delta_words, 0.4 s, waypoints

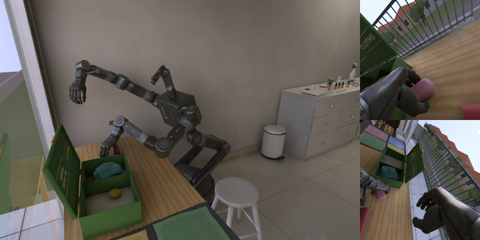R -605 345 1275, 0 100 0, -10 0 -100, 28, tips 15 26 124, 21 68 126, 4 68 125, -13 69 122, -28 71 109. L -444 660 1153, 0 100 0, 69 0 72, 50, tips 15 -14 124, 21 -79 125, 4 -80 125, -13 -78 121, -28 -76 109. Base. Camera 1419, -1 35 94, 100 1 0

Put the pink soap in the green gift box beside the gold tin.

R right 0 tipaway 0 open 1t500500500i500500500m500500500r500500500l500500500 L right 4 up 53 near 12 cw 3 close 15t500486498i500510499m500503499r500502500l500500500 B500500500
